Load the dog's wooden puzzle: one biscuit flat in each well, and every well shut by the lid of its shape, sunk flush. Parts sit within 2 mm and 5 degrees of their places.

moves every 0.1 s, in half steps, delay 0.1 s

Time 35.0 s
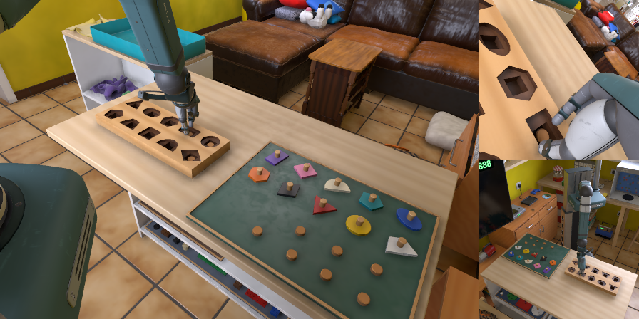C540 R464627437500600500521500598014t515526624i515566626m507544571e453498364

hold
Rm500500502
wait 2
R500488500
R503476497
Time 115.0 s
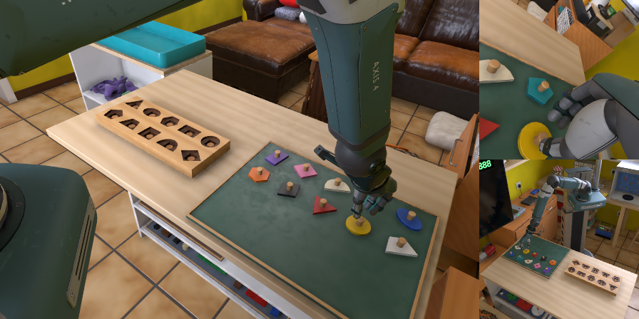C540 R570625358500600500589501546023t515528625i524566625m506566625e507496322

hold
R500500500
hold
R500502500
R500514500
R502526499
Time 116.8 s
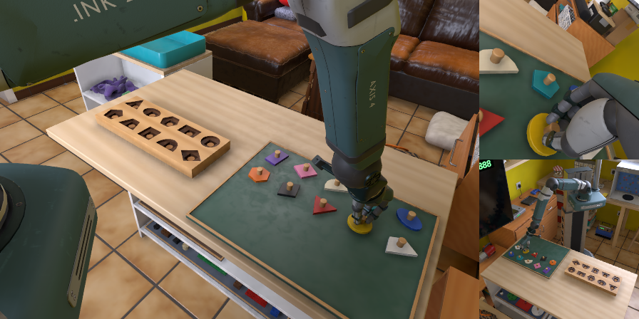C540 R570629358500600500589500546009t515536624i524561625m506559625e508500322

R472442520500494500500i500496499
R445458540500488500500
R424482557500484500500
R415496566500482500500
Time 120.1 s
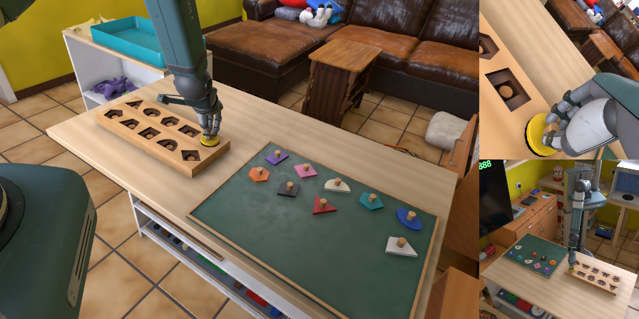C540 R481624424500600500533500594008t516536625i524560625m506559625e462492359

R500516500
R500514500
R500508500
hold
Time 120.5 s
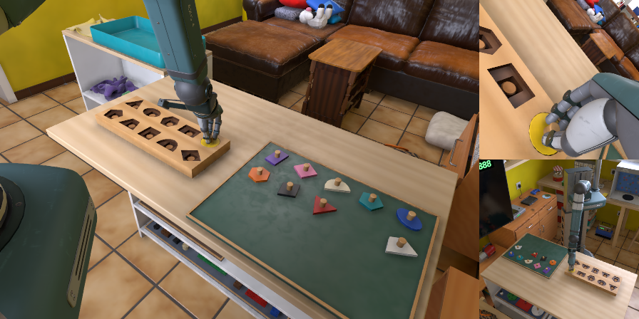C540 R481627424500600500533500594008t516536625i524560625m506558625e462495360

hold
Rt500503499i499499499m500499499
Rt500500501i500500501m500500501
Rt500498500i500502500m500502500
Rt500496500i500504500m500504500
Rt500491499i500507499m500508499
Rt500493499m500506500
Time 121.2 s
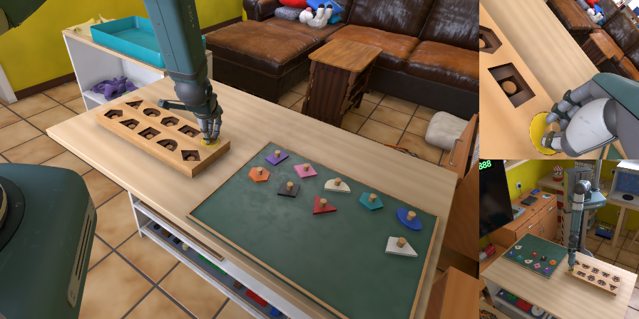C540 R481627424500600500533500594011t515535625i524561626m506560625e462495360

Ri500502500m500503500
Rt500499500
R500488500
R500470500
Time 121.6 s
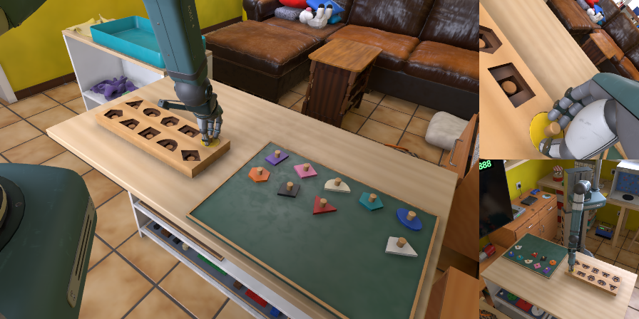C540 R481627424500600500533500594024t515527624i524566625m506566625e462495360

R508458494501504502500
R521462483502512506500
R536474472504522509500
R548486465505528511500
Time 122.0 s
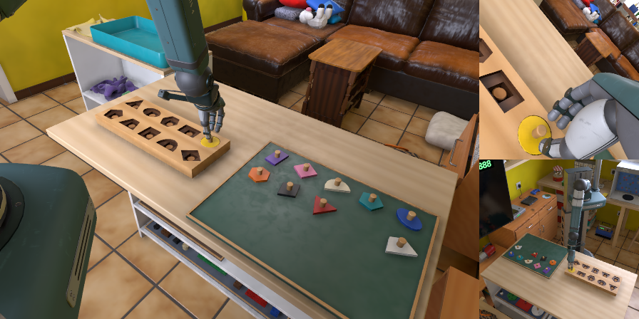C540 R482621423499600500536500593023t515527625i524566625m506566625e463489357

R555496460506530510500
R557498459506532510500
R558500457507532512500
R559502454509534511500
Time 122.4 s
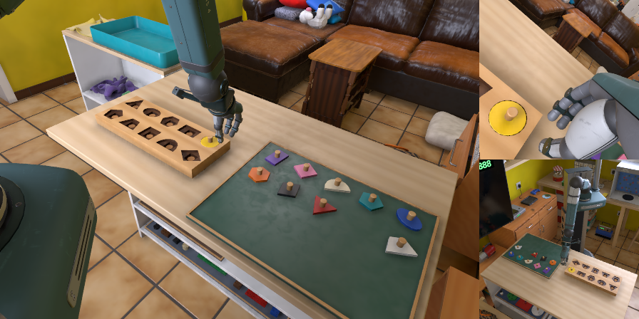C540 R492618416492599506554500584023t515527625i524566625m506566625e469486353

R559502454508532510500
R559500454510532509500
R559500454510532509500
R559502454510532509500
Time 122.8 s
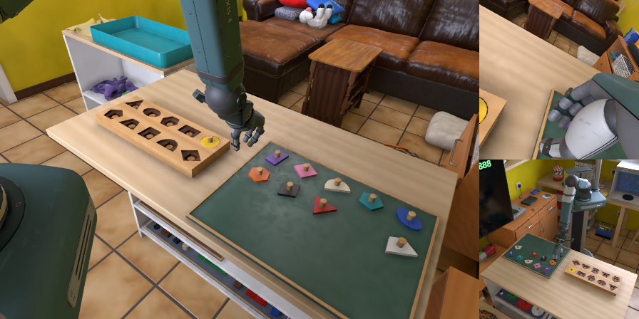C540 R505618405486598517575500566023t515527625i524566625m506566625e476486348

R561502453512532508500
R560500451514532507500
R560502451513532505500
R562502451513532505500
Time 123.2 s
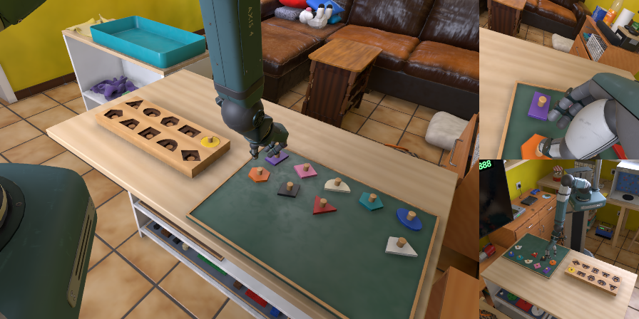C540 R517618396485595529589500545023t515527625i524566625m506566625e483486343

R560508451513530505500
R556518453512528504500
R545526462512522502500
R527526476506514500500
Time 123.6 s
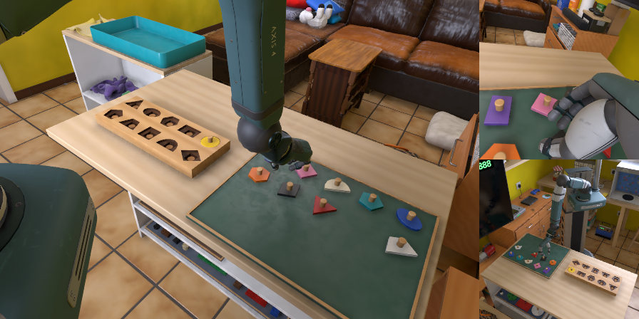C540 R528619388488591540596500527023t515527625i524566625m506566625e491489338

R514522488502506499500
R507514495
hold
hold
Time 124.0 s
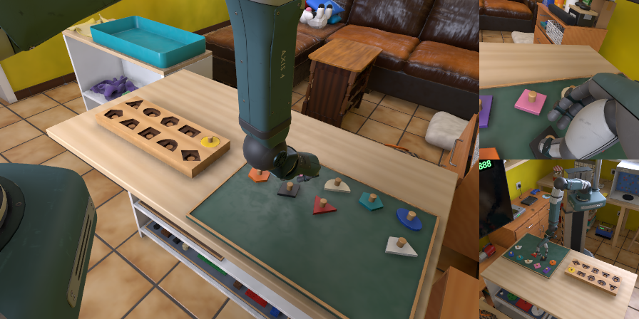C540 R534625384492589545598500518023t515527625i524566625m506566625e495494338

hold
hold
R500512500
R500524500
R500526500
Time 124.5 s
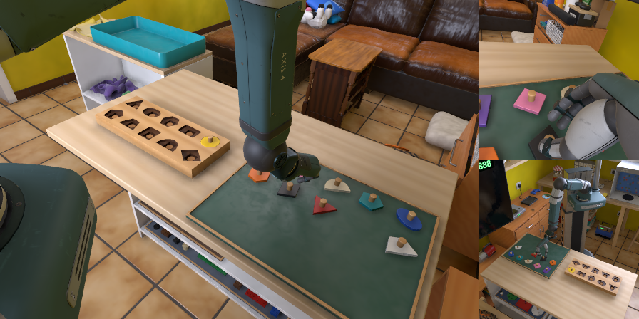C540 R534626384492589544598500518023t515527625i524566625m506566625e495495338

R499522498t500506500i500496500m500496500
R499512498
R500508500i500495500m500496500
Rt500505500i500495500m500496500
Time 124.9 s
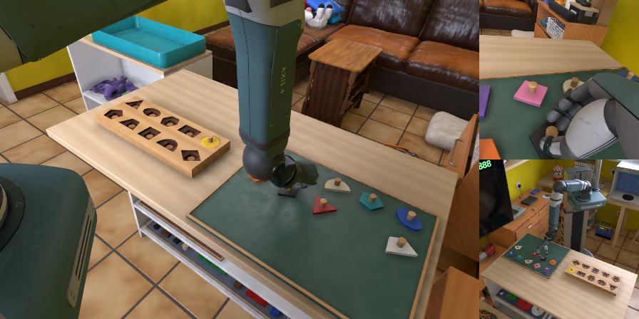C540 R534630383492589544598500518017t515531625i524563625m506563625e496499339

Rt500505500i500495500m500496500
Rt500505500i499495500m500496500
Rt500502499i499499500m500500499
Rm500500499
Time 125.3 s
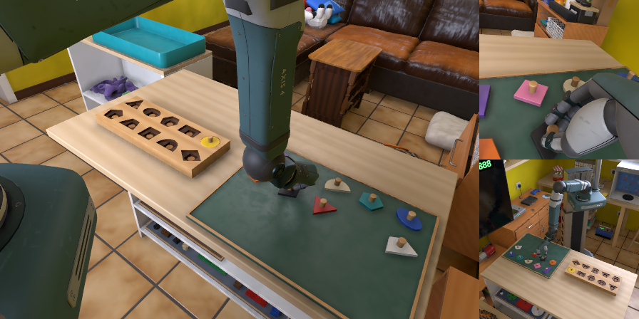C540 R534631384492589544598500518010t515534625i524559626m506560626e496499339

R500500500490492498500
R501498502483482496500i500499499
R500496504478476494500
R500498506477474492500
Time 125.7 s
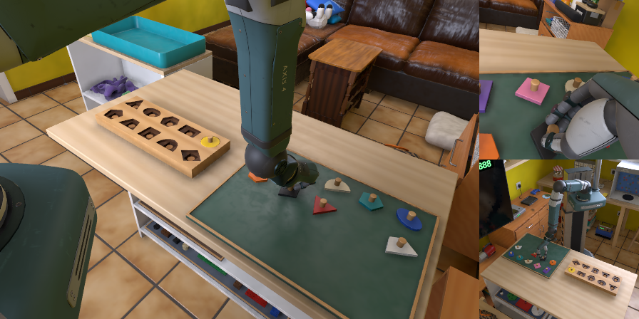C540 R534631383491592538597500524011t515534625i524560626m506560625e496498339

R500498506477472492500
R500498504479472491500
R500498504481472491500
R498498505481472491500
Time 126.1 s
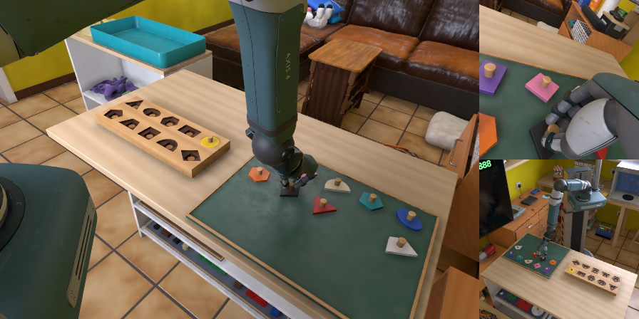C540 R534631384490597522591500541011t515534624i524559625m506560625e495496339

R497498503482470488500
R497500503482470488500
R497500503484470487500
R497500503486470486500
